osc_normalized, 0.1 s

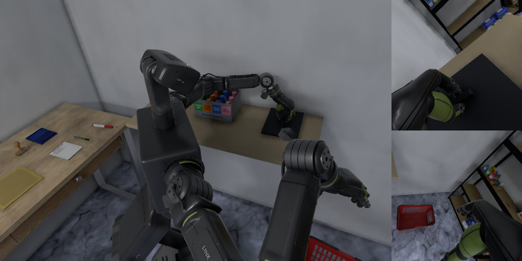R 364 -339 263, 1 0 -100, 100 0 1, 96, tips 15 -12 123, 21 106 124, 4 106 125, -13 107 122, -28 104 102. L 610 282 33, 0 0 -100, -76 65 0, 8, tips 15 -35 124, 23 -58 125, 6 -58 125, -10 -40 62, -21 -40 56. Base. Camera 14 -646 797, 12 79 -60, 97 -23 -10

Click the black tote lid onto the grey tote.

[0.000, 0.000, 0.000, 0.000, 0.000, 0.000, -1.00, 0.000, 0.000, 0.000, 0.000, 0.000, 0.000, 0.000, 0.000, 0.000, 0.000, 0.000, 0.000, 0.000, 0.000, 0.000, -0.012, 0.008, 0.160, 0.002, 0.007, 0.012, 1.00, 0.000, 0.000, 0.000, 0.000, 0.000, 0.000, 0.000, 0.000, 0.000, 0.000, -0.001, -0.010, -0.003, 0.001, -0.010, 0.000, 0.000, 0.000]
